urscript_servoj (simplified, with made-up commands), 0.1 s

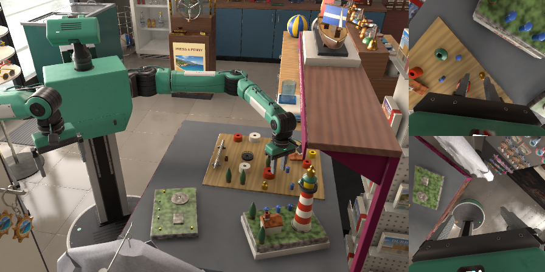R joints 118 35 -97 97 -67 96 -129, 566 -147 341, 0 1 -100, 19 -98 -1, 110. L joints 89 65 -91 69 90 -88 7, 631 599 123, 0 0 -100, 6 -100 0, 34. Torso joints 608. Base. Camera 1501 -85 954, -78 33 -53, 41 91 -2
right: servoj([2.0551, 0.6155, -1.6949, 1.6961, -1.1611, 1.6709, -2.2592])
right: rq_move(0)
left: servoj([1.5578, 1.1373, -1.5864, 1.2083, 1.5761, -1.5396, 0.1295])
left: rq_move(175)
set_torso([0.608])
set_base([0.000, 0.000, 0.0000])

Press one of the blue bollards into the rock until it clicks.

left: servoj([1.5214, 1.1046, -1.5726, 1.0309, 1.5758, -1.5095, -0.0088])
set_base([0.000, 0.000, -0.0002])
